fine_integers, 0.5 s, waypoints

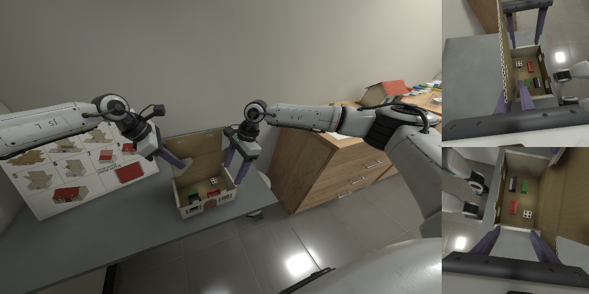R 490 -209 90, -1 26 -97, 100 5 0, 82. L 543 -26 162, 2 -46 -89, -100 -4 0, 18. Base. Camera 149 -30 540, 72 -28 -64, -36 -93 0
48966,-20872,9050,-20316,-21279,-2712,8240,54273,-2635,16168,19942,-19141,4898,1846,0,0,0

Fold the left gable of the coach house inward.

48871,-20708,8267,-20419,-21197,-2686,8242,51130,3216,15950,20040,-18965,4968,8485,66,3,1
